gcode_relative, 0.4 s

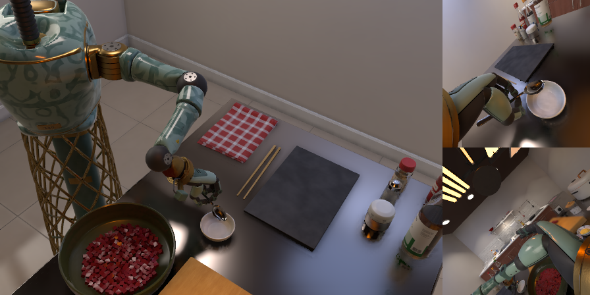R 348 -95 381, -14 98 12, 99 13 6, 81, tips 13 -10 103, 18 89 104, 3 90 105. L 400 379 70, 15 9 -98, 42 -91 -1, 0, tips 15 -32 90, 17 -41 91, 6 -38 54. Camera 1052 253 891, -70 16 -69, 19 98 4

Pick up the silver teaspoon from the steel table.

T1 G91 G1 X-0.3 Y-0.1 Z0.0
T2 G91 G1 X6.5 Y1.8 Z-2.0 A-0.3 B0.4 C0.4 S0.0
T2 M100 (thumb) -0.6 1.6 1.1
T2 M100 (index) -1.1 -1.5 1.7
T2 M100 (middle) 0.0 1.0 1.1
